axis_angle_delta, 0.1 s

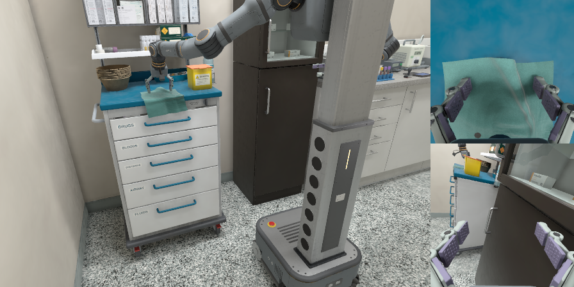R 476 -331 1025, 44 90 -7, 88 -41 26, 106. L 530 603 989, 37 0 -93, -1 -100 0, 100. Camera -858 805 1297, 86 -31 -41, -35 -94 -3

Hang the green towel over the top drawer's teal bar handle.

right position: 0.1 0.0 0.0; rotation: 0.68 -0.72 0.17 0.1
left position: -0.8 0.2 -0.6; rotation: 0.28 0.68 -0.68 0.8
